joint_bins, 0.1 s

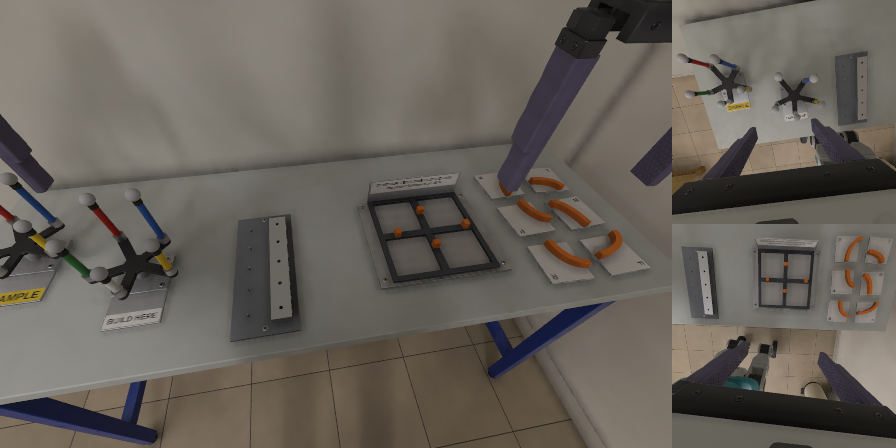R joints -24 130 51 111 131 -93 48, 360 -254 334, 0 0 -100, 0 -100 0, 128. L joints 131 64 -114 92 108 -102 32, 443 396 278, 0 0 -100, 10 -100 0, 100. Torso joints 388. Base. Camera 148 -5 515, 66 -4 -75, -6 -100 0

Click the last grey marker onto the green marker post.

done
